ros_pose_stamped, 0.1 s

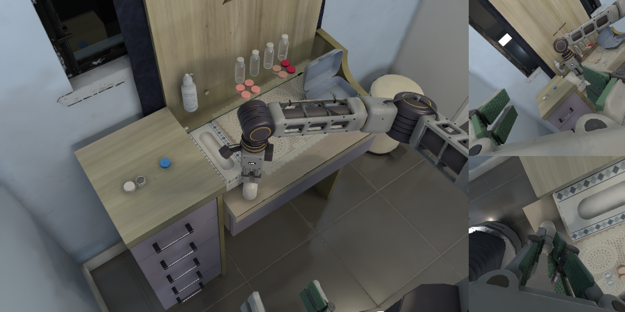R 583 -408 122, 0 1 -100, 7 -100 -1, 15. L 483 -36 375, 51 -86 -9, -80 -43 -42, 112. Camera 528 164 1089, 10 -54 -84, -98 -19 1
right_pose: {position: {x: 0.5830, y: -0.4077, z: 0.1219}, orientation: {x: -0.999, y: -0.036, z: 0.000, w: 0.004}}
right_gripper: {position: 0.0152}
left_pose: {position: {x: 0.4825, y: -0.0356, z: 0.3749}, orientation: {x: 0.547, y: -0.496, z: 0.644, w: 0.200}}
left_gripper: {position: 0.1120}

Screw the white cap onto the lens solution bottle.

right_pose: {position: {x: 0.5826, y: -0.4077, z: 0.1142}, orientation: {x: -0.999, y: 0.042, z: -0.001, w: 0.000}}
right_gripper: {position: 0.0057}
left_pose: {position: {x: 0.4831, y: -0.0360, z: 0.3744}, orientation: {x: 0.547, y: -0.496, z: 0.644, w: 0.200}}
